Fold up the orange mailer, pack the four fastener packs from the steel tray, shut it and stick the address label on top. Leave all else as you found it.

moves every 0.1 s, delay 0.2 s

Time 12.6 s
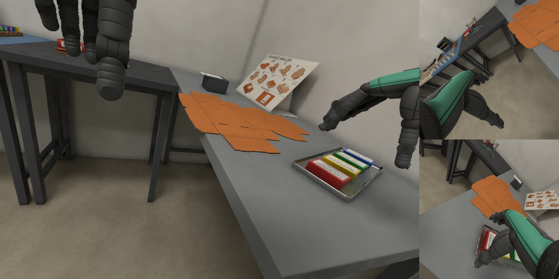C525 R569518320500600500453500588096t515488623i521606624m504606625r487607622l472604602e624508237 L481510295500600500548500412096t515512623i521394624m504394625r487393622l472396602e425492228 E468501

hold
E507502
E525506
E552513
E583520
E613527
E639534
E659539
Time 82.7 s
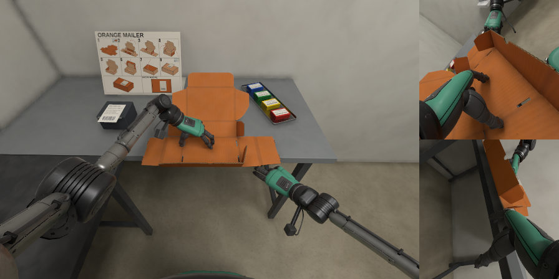C547 R559658340509582556423470557096t515488623i524606624m507606626r490541566l478539560e608589234 L488640370503600508400503506096t515512622i523394624m506394625r491460566l479461559e440582293 E502546

Rm498501499
Lm503513503
R499499503t500508502i500493502m499499500
R498491504500498501500t500514501i500487501m499493500
R498482505501496501500t500516501i500485501m500488500 Lm503513503
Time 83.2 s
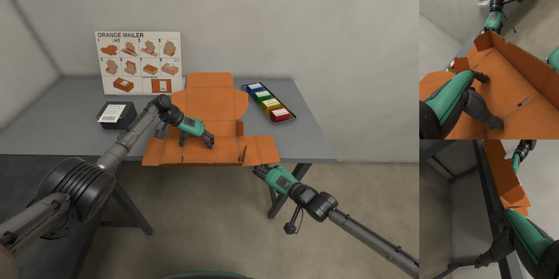C547 R559658341509582557423469556096t515488623i524606624m507605625r490541566l478539560e608589235 L488640370503600509400503506096t515512622i523394624m505394625r491460566l479461559e440582293 E502546

R498477507501494501500t500512500i500489500m500489500
R497476507502492501500t500505500i500496500m499489500 Lm503513503
R497475508503490501500t500505500i500496500m499495500
R496476509504488501500t500501500i500501500m498500500
R496478510504486501500t500511500i500495500m499498499r500500499l501500499 Lm504513502
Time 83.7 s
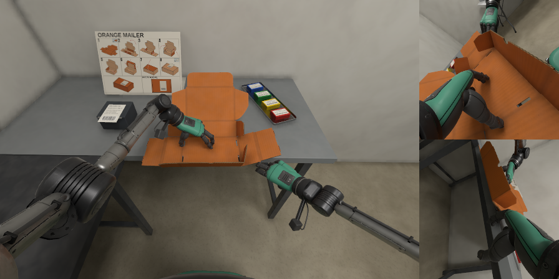C547 R557651343504580559419468549069t515505624i524589626m508589626r490541566l478539560e614582239 L488640371504600509400503506096t516511622i523394624m506394626r491460566l479461559e440582293 E502546

R495480512504485500500t501522498i499490500m498492498r500500497l501500497
R494481514503485500500t502528496i499485499m499488498
R491483514502485500500t500492500i500502500m499503501r500500501l500500501 Lt498495501
R491483515500485500500i501507500m499509502l500500502 Lt497495501
R489485516498486499500m499512501
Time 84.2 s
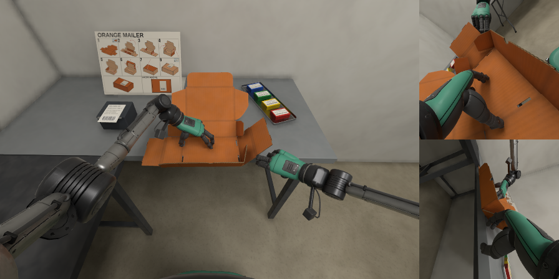C547 R554640347489575565410465525037t516526623i523578625m507578624r490540564l479539557e620565254 L488640371503600509400503506096t516512622i523394624m506394625r491460566l479461559e440582293 E502546

R488485517497488499500m499508500
R487485517497489498500 Lm503512502
R487484516497490497500 Lt497495501
R488484516496492495500m500501500
R489484515496493494500m500500499
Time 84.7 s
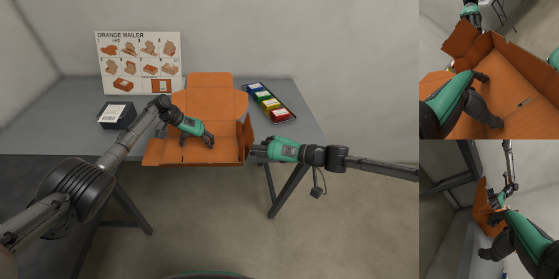C547 R549632353476575561406466506063t515508624i524585625m506588626r490540566l479539559e617555267 L488640370503600509400503505096t516512622i523394624m507394625r491460566l479461559e440582293 E502546

R489483515497494494500m500499500
R489483513498496495500 Lt496495501
R488484512499498496500
R487486511499499496500m500501500
R485487511499499496500
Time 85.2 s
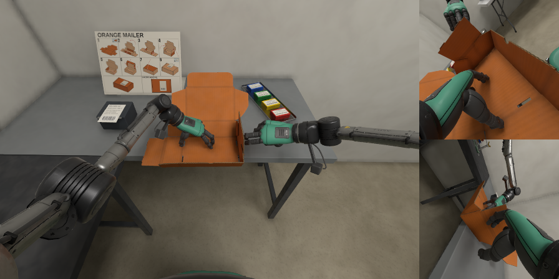C547 R543623360475580554404474495063t515508624i524585625m506586625r490540566l479539559e612545278 L488640370503600509400503505096t516512622i523394624m507394625r491460566l479461559e440582293 E502546

R482491509499500495500m501501500 Lm503511503
R480496507500501494500
R479503505500502493500
R479508504500503492500m500501500
R479512503499503492500i500503500
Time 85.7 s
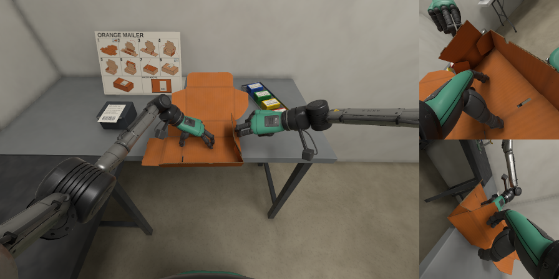C547 R536617364480582553402480494062t515508624i524585625m506585625r490540566l479539559e607537284 L488640371503600509400503505096t515512622i523394624m506394625r491460566l479461559e440582293 E502546

R483512503499503493500i500504500m500499500
R496500503500501498500i501505500
R511485502500499503500i501506500
R524476500499499507500i501507500
R530474497497499509500i500505500
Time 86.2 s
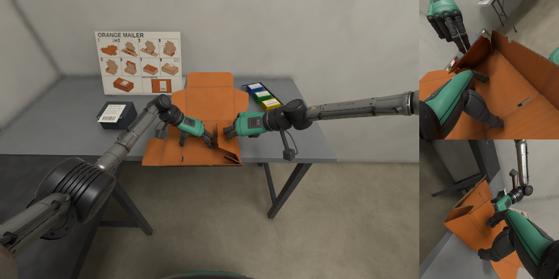C547 R528619365491584553400491498061t515508624i523581625m507586625r490540566l479539559e600531290 L488640371503600509400503505096t515511623i523394624m506394625r491460566l479461559e440582293 E502546

R536476493495499510500i500504500
R537479492494499509500i500502500
R525488494496500506500
R510496499i500498500
Ri500497500
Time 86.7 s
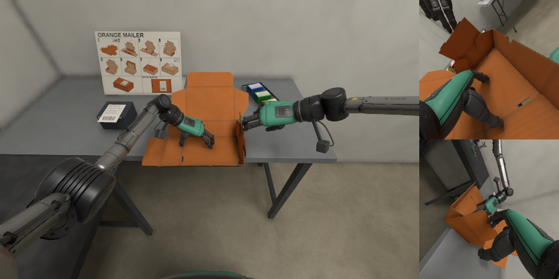C547 R543607361478584549403477497064t515508624i524588625m507586625r490540566l479539559e612530278 L488640371503600509400503505096t515511623i523394624m506394625r491460566l479461559e440582293 E502546

hold
hold
hold
hold
hold
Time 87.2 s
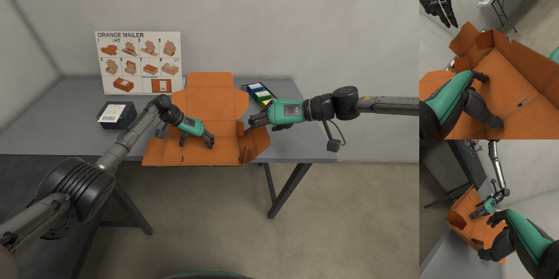C547 R545605360476584548403475497063t515508624i524586625m507586625r490540566l479539559e614530276 L488640370503600509400503505096t515511623i523394624m506393625r491460566l479461559e440582293 E502546

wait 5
Lm502511502
hold
hold
R495500505497500499500t500498500i500502500m500502500e496499505 L494512497t498487503i500507501m501509501
R490499508495500497500e491497511 L493506496t499483502i500513501m501511500
R486498510493500497500 L493501497498500503500t500482502i501514501m501513501
R485498508493500497500 L493495498499499502500i501513501m500514501
R486498507494500496500 L492489498t502488500i500514500m500513500
R486497506494500496500e485492513 L487484498500499501500t501490500i500512500m500512500
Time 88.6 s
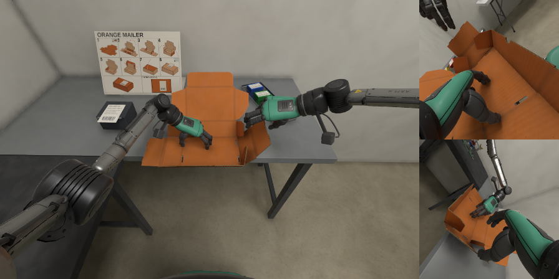C547 R542605362479588542403477499066t515506624i524587625m507587625r490540566l479539559e610529279 L486640369501600507400501505079t514498624i524405625m507403625r491460566l479461559e439583291 E502546

R487496506494500497500e486496512 L474485499t500489500i500511500m500512500
R487497506494500497500e485496512 L461489499t500496500i500505500m500511500
R486497507494500497500e484496512 L453492500t500498500i500505500m500505500
R485498507494500496500e483498513 L454494500499499500500t500498500i500503500m500504500
R483506505493501496500e481503515 L466495501495494498500t500493499i500504499m500504499
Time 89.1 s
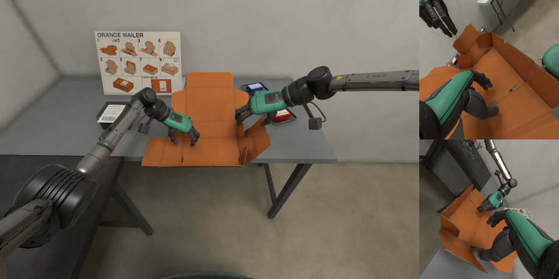C547 R535604365484593532402483501066t515506624i524588625m507587625r490540566l479539559e602526286 L474634368500600507400500504048t515484625i524422625m506422625r491460566l479461559e431584289 E502546

R481514503493501496500 L480496501491488495500t502475495i499512498m500513497r500500498l500499498
R479520502492501496500 L489496501488485494500t500498500i500502500m500502500r499500500l500500501
R479520502492500496500e474511516 L491497501488484494500t500506501i500497501m500497501l500500501
R478520503492500495500e473514515 L491497502488485493500r500500501
R478520503492501495500 L490497501488485493500
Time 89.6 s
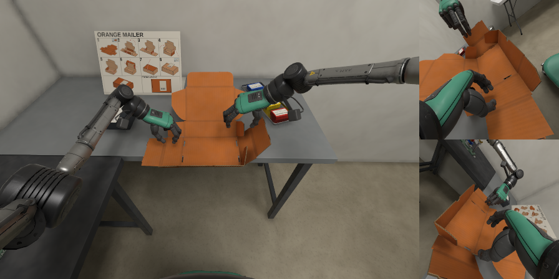C547 R526609366490598520401489503066t515506624i524588625m507587625r490540566l479539559e592527294 L461631368506600495401506488028t516472623i523430625m506430624r490460565l479461559e425582289 E502546

R478519503492501496500 L490496501488485493500
R480520502492501496500e472520511 L489497500488484494500
R482522502494501497500 L489497501489484494500
R486524501496501497500 L490498500489485494500
R492524501498500498500 L491497501488485493500
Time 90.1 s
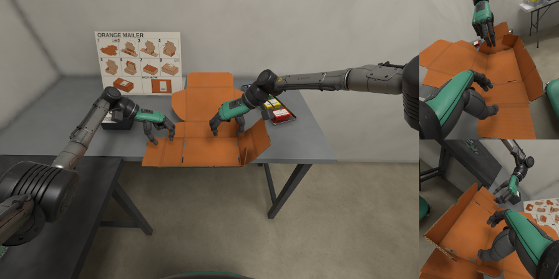C547 R515620367497600505400497505066t515506624i524588625m507587625r490540566l479539559e578535301 L457630368522595478409512460042t515482624i524425626m506425625r490460566l478461560e425580290 E502546

R497525500 L490498500488485493500
R500526500 L490497500488484494500
R500526500 L490498500488484494500
R500525500 L490497500489484494500
R499524500e492523497 L489498501489485493500
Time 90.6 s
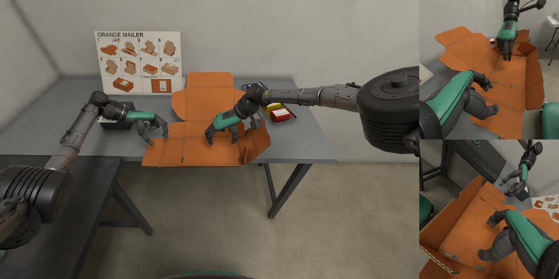C547 R512631367500600502400500506066t515506624i524588625m507587625r490540566l479539559e569545302 L453628368538587468423511438042t515482624i524425626m506425625r490460566l478461560e422581289 E502546

R499518500 L490498501489484494500
R500511500 L491499502490483494500
R501508500m499501500 L493500504492482495500
R501510500 L494502509493482495500
R501513500 L497504514496481497500
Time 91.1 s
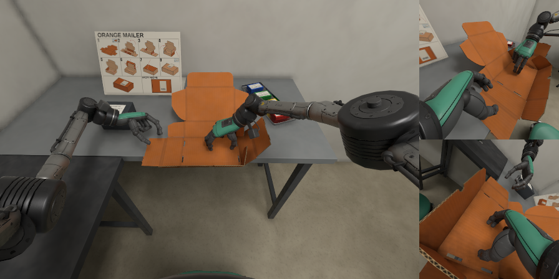C547 R512640368499600502400498506066t515506624i524587625m507587625r490540566l479539559e566554302 L448627369558574466447503415042t515482624i524425626m506425625r490460566l478461560e419583286 E502546

R501515500m499501501 L499507517498480499500
R501517499i499501501 L501508518500480500500
R502519499t499502501i498501501 L501507519500481500500
Ri498502501 L501505514500487500500
Rm500502501
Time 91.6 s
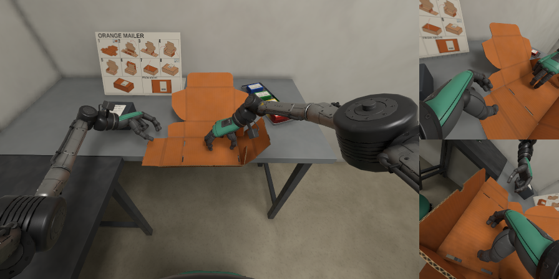C547 R512641369498600502400498506066t515505624i524586625m506586625r490540566l479539559e565555303 L448629377569571484478500403042t515482624i523425626m506425625r490460566l478461560e419589280 E502546

Rt500503500
Ri498503500m500503501
hold
Ri498504500
Rt500504501
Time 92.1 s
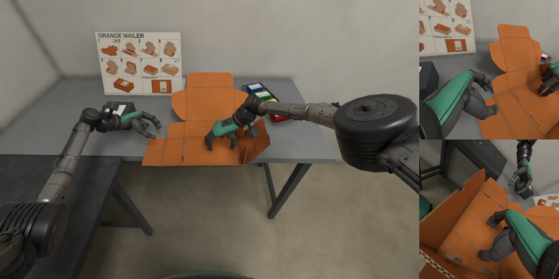C547 R512641369498600502400498506066t515505624i524586625m506587625r490540566l479539559e564555303 L448629379570571490486500401042t515482624i524425626m506425625r490460566l478461560e420591278 E502546

Rm501503501 L500504505
L500505506
L500504506
Ri498504500m501503501
Rt499504500
Ri498503500m500504501
hold
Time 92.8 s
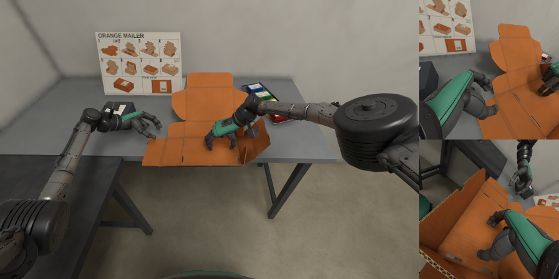C547 R512640369498600502400498506067t516506625i524588625m506587625r490540566l479539559e564555303 L448630380570571490486500401042t515482624i524425626m506425625r490460566l478461560e420591279 E502546

Rt499504500 L501504510500495500500
L503506520500487500500
L505508528500482500500
L506509530500480500500
Rt499505500 L510509529500481500500
L515509527500483500500
Ri498502501 L520507517
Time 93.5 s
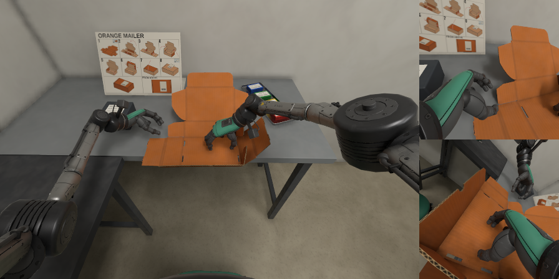C547 R512641369498600503400498506067t515506624i524588625m506587625r490540566l479539559e565555303 L449631387571571502503500400042t515482624i523425626m506425625r490460566l478461560e424592280 E502546

L523506502500499500500
Rt498505500 L518505487499505500500
L511504476499507500500
L504503471500508500500
Rt498504501i498501500 L503504470500509500500
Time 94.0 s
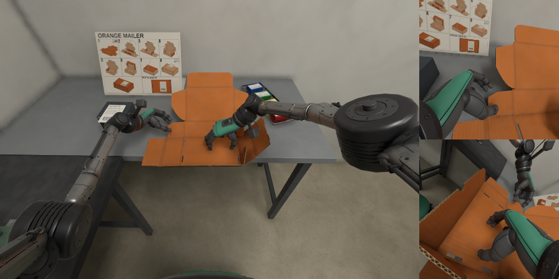C547 R512640369498600502400498506067t515506624i524588626m506588625r490540566l479539559e564555303 L459634392570571513518500402042t515482624i524425626m506425625r490460566l478461560e429595279 E502546

L504507468498510500500i499507500
L505505470499509500500i499507499
L509504475499507500500i500505499
L517505483499506499500i500505499
Rt500506500i499500500m500498500 L523504495
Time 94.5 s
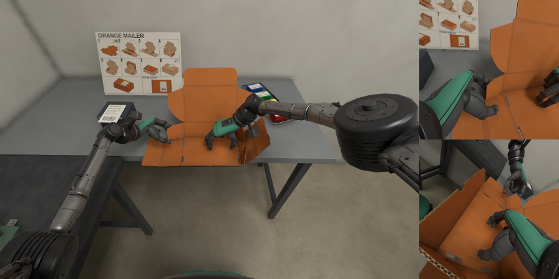C547 R512640369498600502400498506066t515506625i524588626m506587625r490540566l479539559e565555303 L461634376570571504505501400043t515482624i524423626m506424625r490460566l478461560e424601266 E502546

Rt500511500i500496500m500494500r500500497l500500498 L525503504
Rt501518499i500493500m500491499 L523501512i500501500
Rt501518499m500493499l501500497 L519500516i500499501
Rt500515499i499494500m500497499r500500497l501501497 L516499518
Rt500511499i499495500m500502500 L514499519i501497501
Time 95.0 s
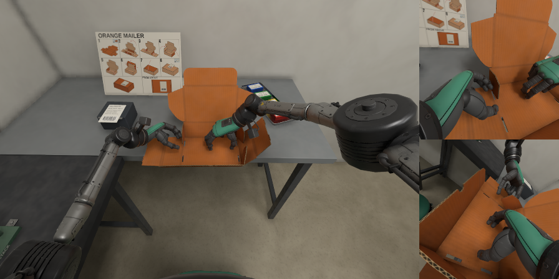C547 R512640369498600502400498506065t516505625i524587625m506584625r490540564l479539558e565555303 L471635372571570500499501400041t515482624i523428625m506424625r490460566l478461560e427602264 E502546

Rt500508500i499495500m500504501r500500497l500500498 L515500518i501497500
Rt499506501i499496501m500504501r500500497l500500498 L514502516i501496500
Rt499505501i499497501r499501498l500501499 L512504512e504496510
Ri499498501m500504501r499501500l500501500 L511506509e500496507
Rt499504500r500501502l500500502 L502502503
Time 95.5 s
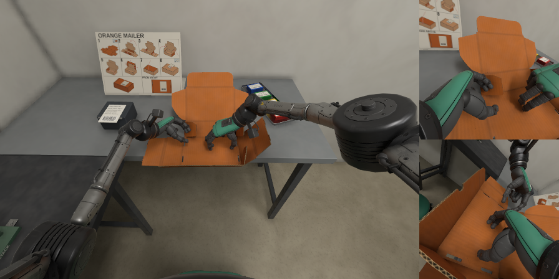C547 R512641369499600502400498506064t516505624i524587625m506582624r491540560l479540554e564555303 L478634379571570500499500400041t515482625i524426625m506425625r490460566l478461560e432600272 E502546

Ri499499500r500500503 L491494495
Rt499503500m500503500l500499502 L477492488i500501500m500498501
Ri499500500r500499502l500499502 L468496485
L462504485
Rm500503501r500500502 L459510485
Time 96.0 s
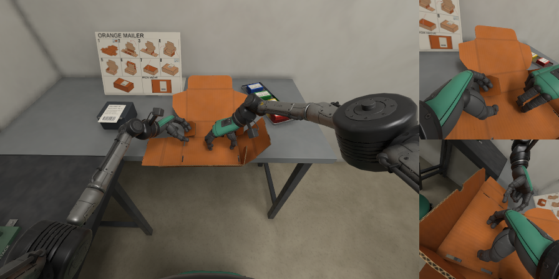C547 R512641369498600502400498506065t516505624i524587625m506583625r490541562l479540556e564555303 L477632377571571500500501400043t515482625i524424625m506425625r490460566l478461560e428600270 E502546

Rl501500501 L458513483m500501499
L458511480
L463506473
L471502464e473499462
L483500456
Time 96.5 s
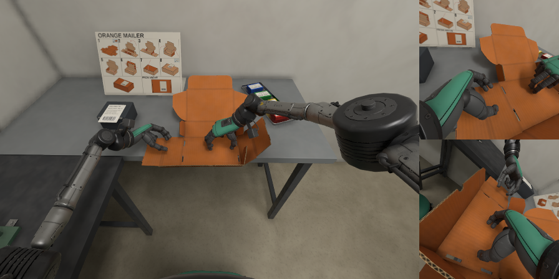C547 R512641369499600502400499506066t516505624i524587624m506584624r490541564l479539558e564555303 L457635368571571500500501400042t515482624i524425625m506425625r490460566l478461560e418601260 E502546

L494499452
L501499450
L503499449499501500500
L508500456
Rl500500501 L517501467
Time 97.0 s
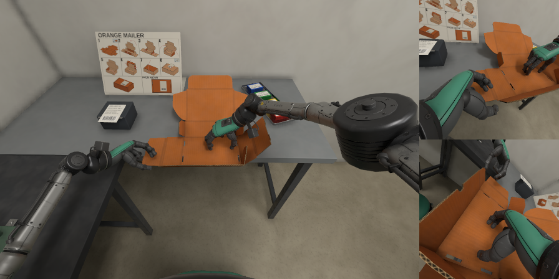C547 R512640369499600502400498506066t516505624i524587624m506584624r490541564l479539558e565555303 L448634345571571501500501400042t515482624i524425625m506425625r490460566l478461560e408600237 E502546

L522502487
L523503507
L518503525
L512503533
R502519499 L510505535i500497500
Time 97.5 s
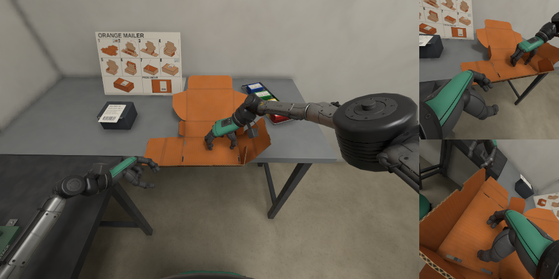C547 R512640369499600502400498506066t515505624i524587624m506584624r490541564l479539559e564555303 L456634331570571500499501400042t515482624i524425625m506425625r490460566l478461560e408600224 E502546

L510504537
L513503531i499497500
L519504521
L524504510
L526502502
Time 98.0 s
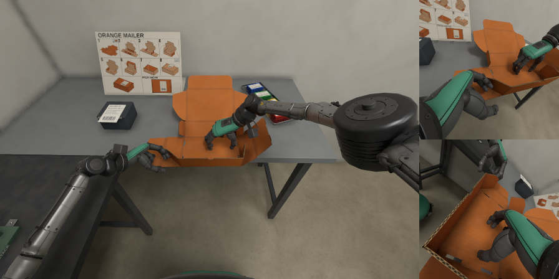C547 R512640369499600502400498506066t516505624i524587624m506584624r490541564l479539559e564555303 L462634346571571499499500400042t515482624i524425625m506425625r490460566l478461560e413603239 E502546

L524500496
L521499492i501500500
L519498492
L518498492
L516500493i501501500
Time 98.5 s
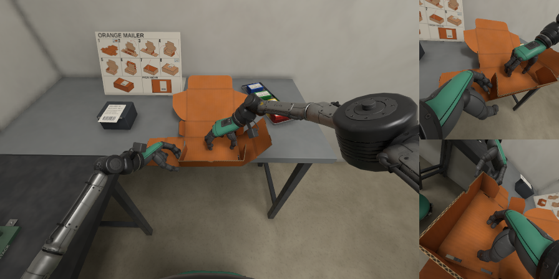C547 R512640369499600502400498506066t516505624i524587624m506584624r490541564l479539559e564555303 L473634346570571500499500400043t515482624i523423625m506425625r490460566l478461560e418605240 E502546

L514503494
L508503499i500502501
L500500506i500502500
L489497514
L479495519
